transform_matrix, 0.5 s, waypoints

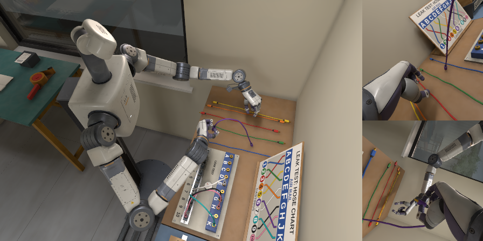R 505 -13 257, 74 55 -38, -58 81 3, 2, tips 19 34 106, 18 57 108, 7 45 62, -10 43 56, -22 42 50. L 706 180 116, 7 -23 -97, -71 68 -21, 16, tips 15 -25 124, 15 -68 125, 7 -44 75, -10 -40 66, -22 -39 60. Base. Camera 476 -655 1203, -12 58 -81, 99 9 -8
right matrix: -0.331 -0.584 0.741 0.505 -0.199 0.811 0.550 -0.013 -0.922 0.035 -0.385 0.257; gripper: 0.002; thumb: 0.019 0.034 0.106; index: 0.018 0.057 0.108; middle: 0.007 0.045 0.062; ring: -0.010 0.043 0.056; little: -0.022 0.042 0.050
left matrix: -0.706 -0.705 0.072 0.706 -0.699 0.676 -0.231 0.180 0.115 -0.213 -0.970 0.116; gripper: 0.016; thumb: 0.015 -0.025 0.124; index: 0.015 -0.068 0.125; middle: 0.007 -0.044 0.075; ring: -0.010 -0.040 0.066; little: -0.022 -0.039 0.060
base: 0.000 0.000 0.000

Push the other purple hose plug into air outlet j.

right matrix: -0.331 -0.584 0.741 0.505 -0.199 0.811 0.550 -0.013 -0.923 0.034 -0.384 0.258; gripper: 0.000; thumb: 0.020 0.046 0.101; index: 0.022 0.044 0.100; little: -0.021 0.042 0.050
left matrix: -0.595 -0.794 0.126 0.707 -0.790 0.550 -0.271 0.144 0.146 -0.261 -0.954 0.094; middle: 0.007 -0.043 0.074; little: -0.021 -0.039 0.060
